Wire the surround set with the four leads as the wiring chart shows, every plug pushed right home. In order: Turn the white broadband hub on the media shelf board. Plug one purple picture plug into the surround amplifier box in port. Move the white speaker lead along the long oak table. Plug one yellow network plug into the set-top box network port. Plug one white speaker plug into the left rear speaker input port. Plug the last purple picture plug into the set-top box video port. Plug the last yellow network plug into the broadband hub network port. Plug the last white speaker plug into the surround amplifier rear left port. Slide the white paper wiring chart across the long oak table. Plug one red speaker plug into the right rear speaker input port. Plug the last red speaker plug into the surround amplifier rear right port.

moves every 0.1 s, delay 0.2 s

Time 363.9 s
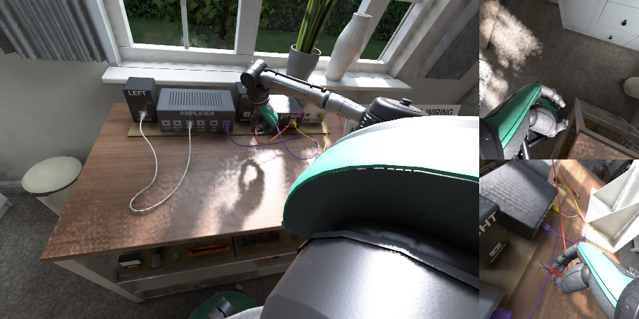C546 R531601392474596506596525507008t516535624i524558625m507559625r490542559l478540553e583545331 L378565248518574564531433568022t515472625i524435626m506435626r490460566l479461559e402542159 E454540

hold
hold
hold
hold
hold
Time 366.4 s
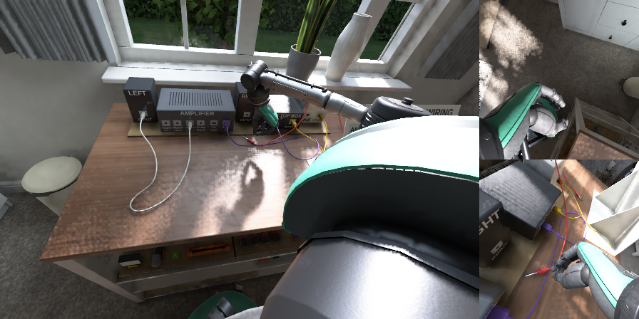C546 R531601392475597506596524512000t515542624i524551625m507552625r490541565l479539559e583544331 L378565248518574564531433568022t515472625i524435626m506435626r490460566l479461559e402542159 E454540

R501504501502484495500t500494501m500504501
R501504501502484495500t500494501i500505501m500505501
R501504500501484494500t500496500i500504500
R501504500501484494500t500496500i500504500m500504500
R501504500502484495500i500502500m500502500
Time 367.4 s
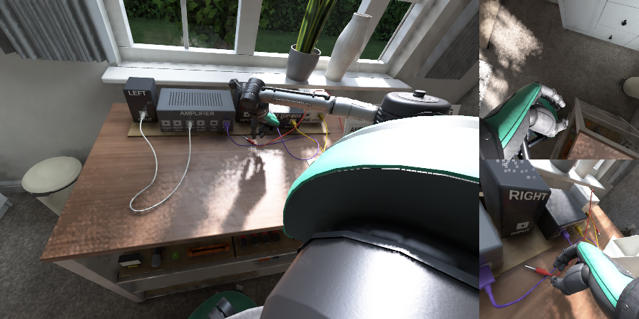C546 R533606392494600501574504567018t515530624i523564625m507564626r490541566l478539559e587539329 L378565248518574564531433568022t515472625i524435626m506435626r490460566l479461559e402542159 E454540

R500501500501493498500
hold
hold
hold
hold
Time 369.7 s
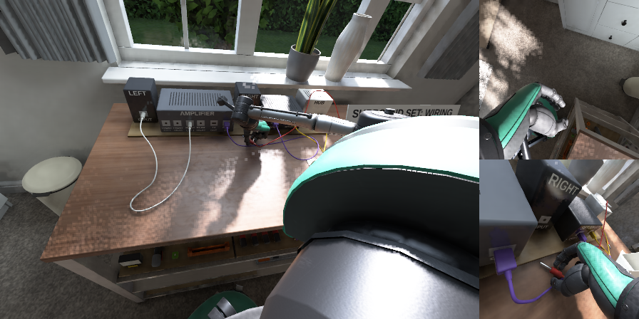C546 R528617397501600505567495574022t514528624i523566625m507566626r490541566l478539559e582550331 L378565248518574565531433568022t515472625i524435626m506435626r490460566l479461559e402542159 E454540

Rt502500501
Rt501502500i500498500m500497499
R500504500t501503499i500499500m500498499
R500503500t501506499i500498500m500497499r500500498l501500498
Rt501507498i500498499m500498499r500500497
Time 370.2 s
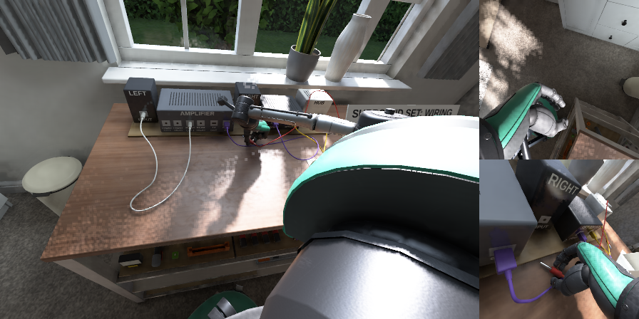C546 R528617397501600505567496575020t514529624i523565625m507564625r490541566l478539559e582550331 L378566248518574565531433568022t515472625i524435626m506435626r490460566l479461559e402542159 E454540

Rr500500497l501500497
Rm500498500r500500497
Rt501502500r500500497l500500498
Rr500500497l500500498
Rr500500497l500500498
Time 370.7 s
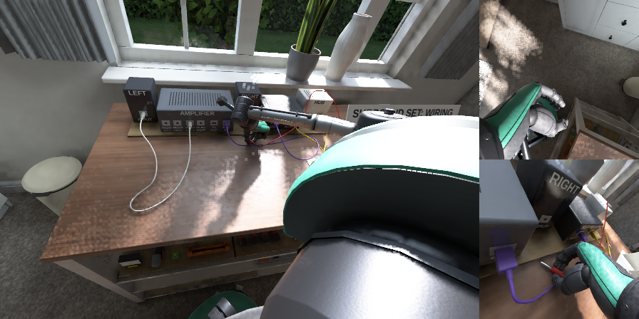C546 R528617396501600505567495575012t515535622i523562624m507562624r490540561l479539556e582550330 L378565248518574565531433568022t515472625i524435626m506435626r490460566l479461559e402542159 E454540

Rt500502500i500499500r500501498l500501498
Rr500501498
Rl500501499
Ri500499500m500498499r500501499l500501499
R501501500t500503499
R501496500
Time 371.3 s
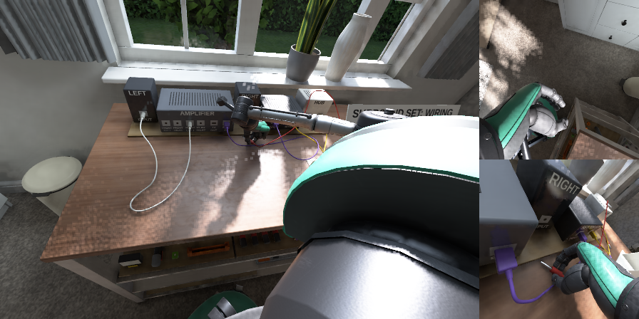C546 R528617396501600505567495575011t515535623i523562624m507562625r490541558l478541553e582550330 L378565248518574565531433568022t515472625i524435626m506435626r490460566l479461559e402542159 E454540

R500489500
R500478500i500499500
R500472500t500502500
R500476500
R500483500
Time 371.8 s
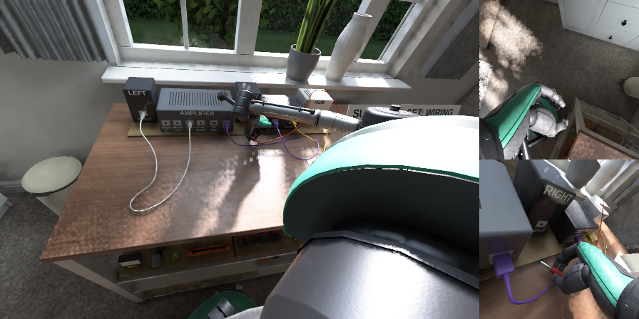C546 R529611396501600505567495574011t515536623i524562625m507561624r490542558l478541552e583548330 L378565248518574564531433568022t515472625i524435626m506435626r490460566l479461559e402542159 E454540

R500491500t500503499i500498500
R500497500t500504499
Rm499498500
Rm499497500
hold
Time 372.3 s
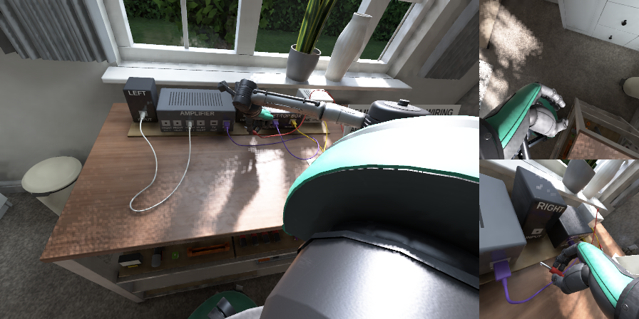C546 R528605396501600505566495575010t515536623i524561625m507561624r490542558l478541552e584545330 L378565248518574564531433568022t515472625i524435626m506435626r490460566l479461559e402542159 E454540

Rt500504499i499498499m500497499
Ri499497499
hold
R500499501500502501500t500505499i500498500
R500499502499505502500
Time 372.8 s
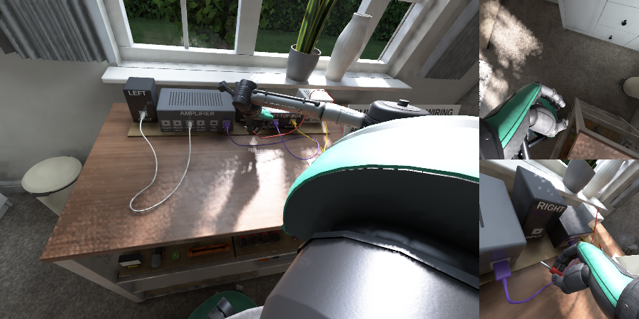C546 R528605396501600505567495575010t515535623i523561625m506561625r490542558l478541552e583545331 L378565248518574564531433568022t515472625i524435626m506435626r490460566l479461559e402542159 E454540

R500499503498510504500
R500499503497513506500
R501499504496516507500
R501499505496517508500
R501499506496517508500
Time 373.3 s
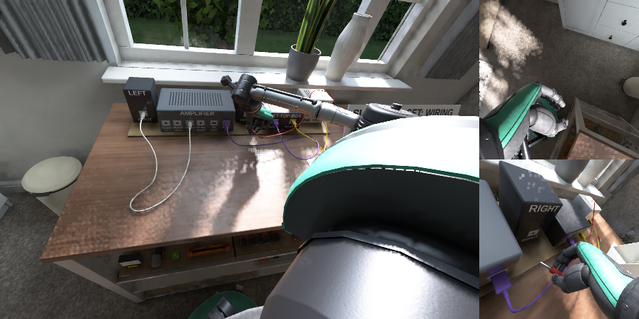C546 R528604397495600502577503563010t515536624i523561625m506561625r490542558l478541552e581548331 L378565248518574564531433568022t515472625i524435626m506435626r490460566l479461559e402542159 E454540

R501499506496516507500
R500499509496515507500
R499500514497515507500
R498501518497513506500
R497501521497511505500
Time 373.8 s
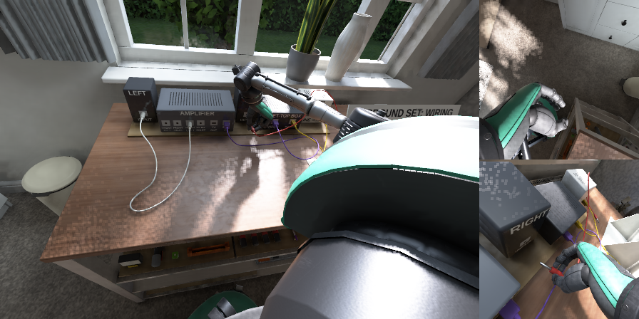C546 R528604401481598498591518537010t515536624i523561625m506561625r490542558l478541552e576552333 L378565248518574564531433568022t515472625i524435626m506435626r490460566l479461559e402542159 E454540

R497501520498508503500
R498502516499505502500
R499501511
R499500507
hold
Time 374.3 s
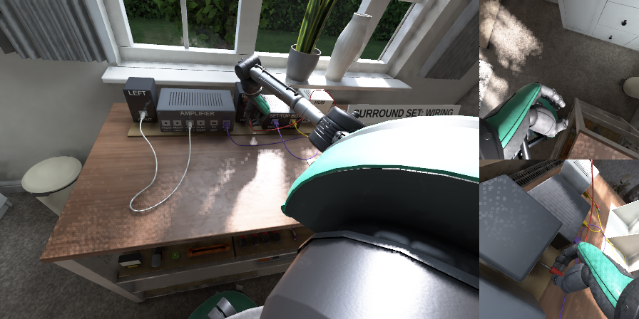C546 R527605411473596497594527521010t515536624i523561625m506561625r490542558l478541552e564556336 L378565248518574564531433568022t515472625i524435626m506435626r490460566l479461559e402542159 E454540

hold
hold
R501500501
R501499502
R500499502
R500499503
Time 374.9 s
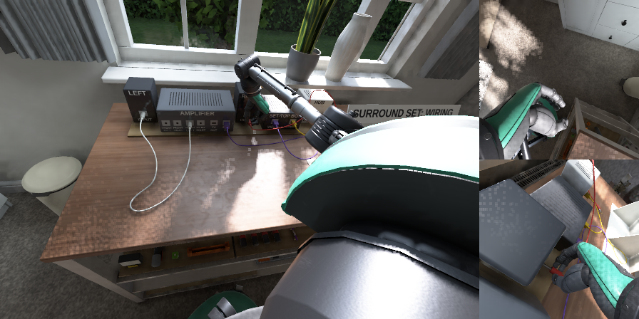C546 R526605413474596498594526521010t515536624i523561625m506561625r490542558l478541552e562556337 L378565248518574564531433568022t515472625i524435626m506435626r490460566l479461559e402542159 E454540

R499500504
R499500505
R499500505
R500499504
R500499503
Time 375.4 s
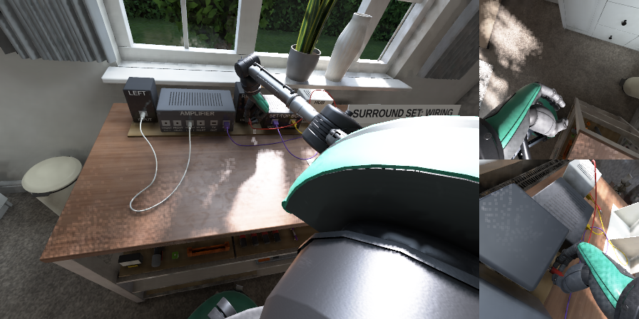C546 R526605414473596498594526521010t515536624i523561625m506561625r490542558l478541552e560556337 L378565248518574564531433568022t515472625i524435626m506435626r490460566l479461559e402542159 E454540

hold
hold
hold
R500500500
R500500502
hold
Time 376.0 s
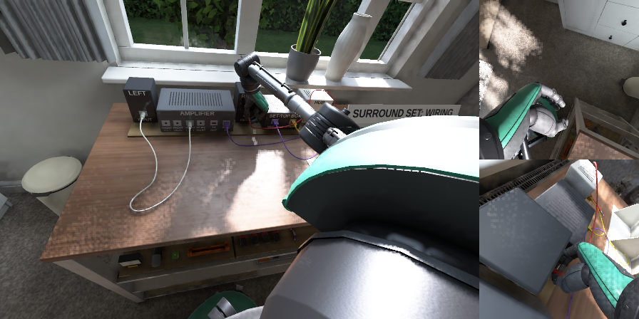C546 R526605416473596498594526521010t515536624i523561625m506561625r490542558l478541552e559556338 L378565248518574564531433568022t515472625i524435626m506435626r490460566l479461559e402542159 E454540

R499499502
hold
hold
hold
R500500501t501515495i499492498m500493498r499500501l500500501
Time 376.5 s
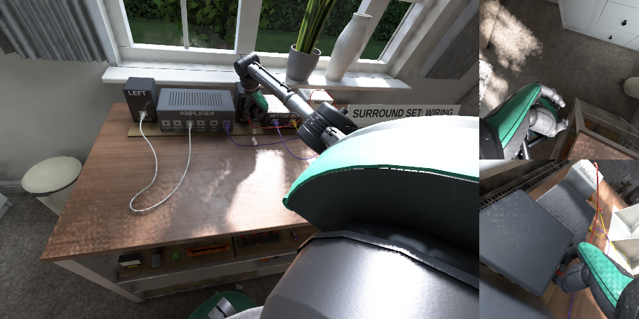C546 R526605417473596498594526521010t515536624i523561625m506561625r490542558l478541552e558555338 L378565248518574564531433568022t515472625i524435626m506435626r490460566l479461559e402542159 E454540

Rt503527488i498486495m499486495
R500501502t505535481i497481492m499482491r500501500l501500500
R499501504m499482490r500501498l501500499
R499500505t505535481i497481492m499481490l500500498
R499500506t506535481
